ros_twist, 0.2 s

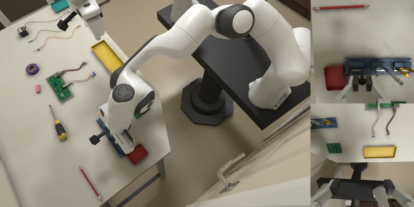R 665 -144 317, 6 6 -100, 1 -100 -6, 80. L 807 197 90, 36 3 -93, 6 -100 0, 13. Camera 770 534 935, -19 -40 -90, -84 55 -6

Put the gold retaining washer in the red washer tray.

right_twist: {linear: {x: 0.000, y: 0.000, z: 0.000}, angular: {x: 0.00, y: 0.00, z: 0.00}}
right_gripper: {position: 0.080}
left_twist: {linear: {x: -0.020, y: -0.003, z: 0.002}, angular: {x: 0.00, y: 0.00, z: 0.00}}
left_gripper: {position: 0.000}
